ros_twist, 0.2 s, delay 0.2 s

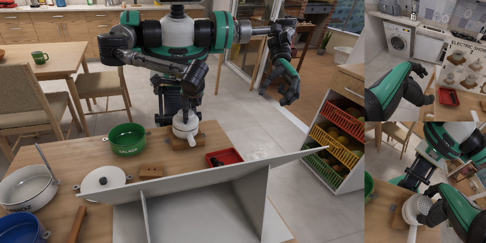R 467 -6 110, -2 -1 -100, -99 12 1, 50, tips 15 15 124, 24 79 125, 6 80 125, -10 40 60, -21 40 54. L 519 264 201, 40 -63 -67, -84 -55 1, 57, tips 15 -11 124, 24 -83 125, 6 -83 125, -10 -41 65, -21 -39 59. Base. Camera 1049 -89 508, -80 10 -59, 11 99 2

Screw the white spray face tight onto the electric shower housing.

right_twist: {linear: {x: -0.004, y: -0.001, z: -0.007}, angular: {x: -0.05, y: -0.03, z: -2.04}}
right_gripper: {position: 0.035}
right_thumb: {thumb_x: 0.000, thumb_y: -0.037, thumb_z: 0.010}
right_index: {index_x: 0.001, index_y: 0.024, index_z: 0.005}
right_middle: {middle_x: 0.001, middle_y: 0.015, middle_z: 0.004}
right_ring: {ring_x: 0.000, ring_y: 0.003, ring_z: -0.007}
right_little: {little_x: -0.001, little_y: 0.001, little_z: -0.007}
left_twist: {linear: {x: 0.000, y: 0.000, z: 0.000}, angular: {x: 0.00, y: 0.00, z: 0.00}}
left_gripper: {position: 0.057}
left_thumb: {thumb_x: 0.000, thumb_y: 0.000, thumb_z: 0.000}
left_index: {index_x: 0.000, index_y: 0.000, index_z: 0.000}
left_middle: {middle_x: 0.000, middle_y: 0.000, middle_z: 0.000}
left_ring: {ring_x: 0.000, ring_y: 0.000, ring_z: 0.000}
left_little: {little_x: 0.000, little_y: 0.000, little_z: 0.000}
cmd_vel: {linear: {x: 0.000, y: 0.000}, angular: {z: 0.00}}
